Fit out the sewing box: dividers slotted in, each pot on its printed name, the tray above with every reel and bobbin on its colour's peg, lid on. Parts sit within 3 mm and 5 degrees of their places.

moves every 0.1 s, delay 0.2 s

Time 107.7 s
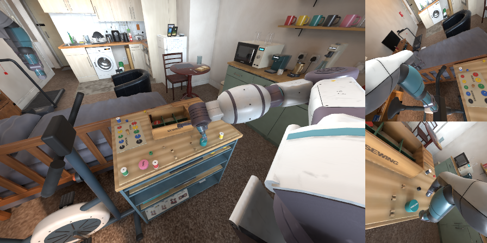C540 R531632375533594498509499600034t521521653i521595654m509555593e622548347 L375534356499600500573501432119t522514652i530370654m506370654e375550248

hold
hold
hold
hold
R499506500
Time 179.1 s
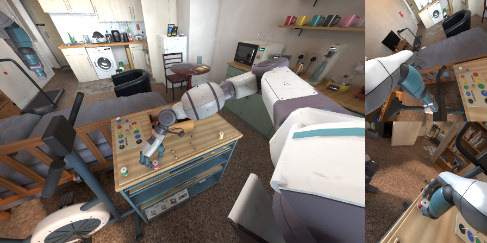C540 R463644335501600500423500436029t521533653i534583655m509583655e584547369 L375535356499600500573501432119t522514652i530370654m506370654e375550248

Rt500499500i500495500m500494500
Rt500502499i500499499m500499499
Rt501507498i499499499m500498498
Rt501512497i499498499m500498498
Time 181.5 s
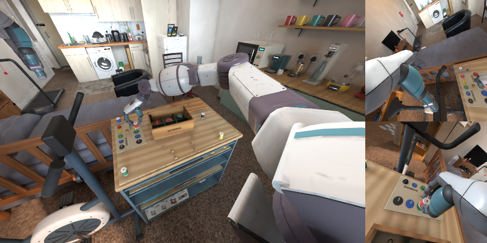C540 R420632400501600498402500479019t522539653i533579654m509578654e549544376 L375534356499600500573501432119t522514652i530370654m506370654e375550248

R475505540501510500500e464507497
R478511534502510500500e469508496
R488515520502508500500e480508498
R496513508
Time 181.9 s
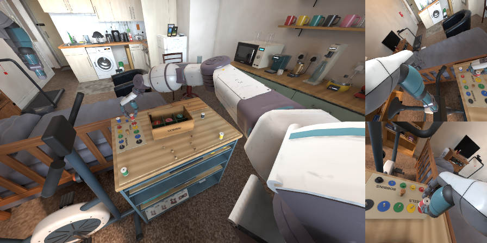C540 R408631419501600498400501494019t522539653i533579654m509578654e532546375 L375535356499600500573501432119t522514652i530370654m506370654e375550248

R500508502501502501500
R501506500
R500502500501501500500
hold
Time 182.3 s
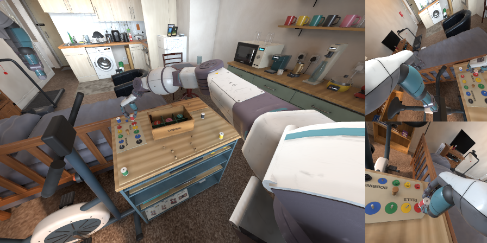C540 R406636422501600499400501500019t522539653i533579654m509578654e527549374 L375535356499600500573501432119t522514652i530370654m506370654e375550248

hold
Rt499507498i500496499
hold
hold
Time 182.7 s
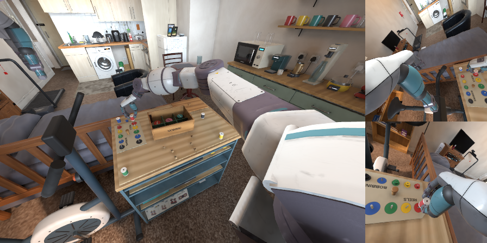C540 R406636422501600500400501501019t522539653i533579654m509578654e527549374 L375535356499600500573501432119t522514652i530370654m506370654e375550248

R501501500
R501502500
R501503500501500501500
R501504500
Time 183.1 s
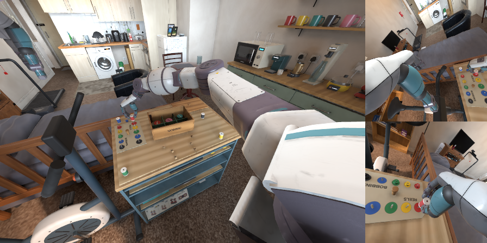C540 R406637422501600500400501501019t521539653i534579654m509578655e527549374 L375535356499600500573501432119t522514652i530370654m506370654e375550248

R501504500
R499504501
R498505501
R499506500
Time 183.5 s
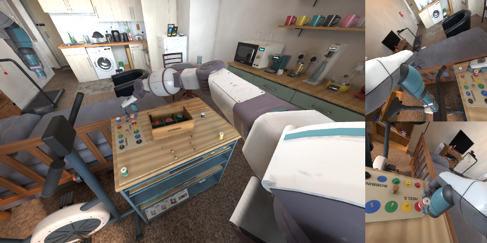C540 R407638422500600501400500501019t521539653i534579654m509578655e528550374 L375535356499600500573501432119t522514652i530370654m506370654e375550248

R500506500
R501505500
R501505500
R500505500
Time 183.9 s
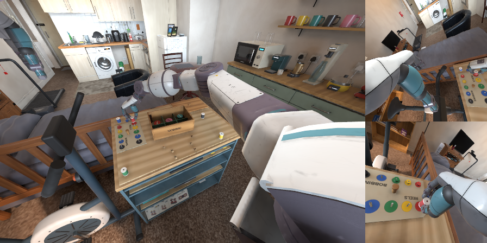C540 R406641422500600501400500501019t521539653i534579654m509578655e527552374 L375535356499600500573501432119t522514652i530370654m506370654e375550248

R500506500
R500506500
R500506500
R500506500
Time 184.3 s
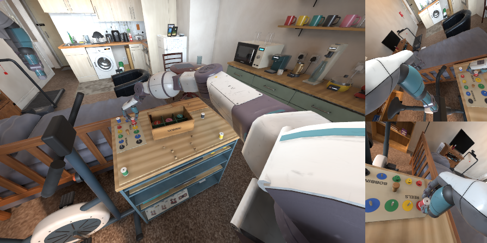C540 R406643422500600501400500501019t521539653i534579654m509578655e527553374 L375535356499600500573501432119t522514652i530370654m506370654e375550248

R500506500
R500505500e498500500
Re499498500
hold
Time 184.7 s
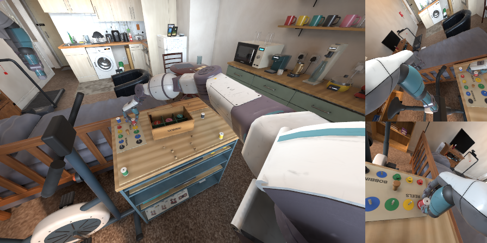C540 R406645422500600501400500501019t521539653i534579654m509578655e526555374 L375535356499600500573501432119t522514652i530370654m506370654e375550248

hold
hold
hold
Rt500505499m500497499
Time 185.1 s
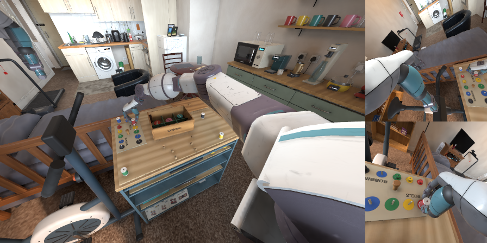C540 R406645422500600501400500501019t521539653i534578654m509578654e526554374 L375534356499600500573501432119t522514652i530370654m506370654e375550248

Rt500502500i500499500m500499500
R500500500t500499500i500501500m500501500
hold
Rt500499500i500501500m500501500
Ri500501500m500501500
Rt500497500i500504500m500503500
Rt500496500i500505500m500505500
Ri500503500m500504500
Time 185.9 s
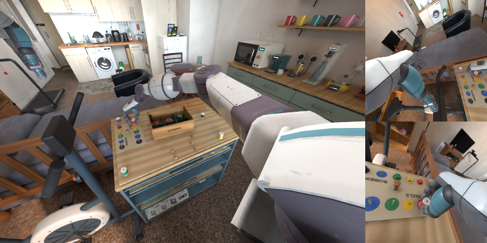C540 R406645422500600501400500501022t521537653i534580654m509580655e526554374 L375535356499600500573501432119t522514652i530370654m506370654e375550248

Rm500502500
Rt501499500
hold
Rt500499500
Rt500499500
hold
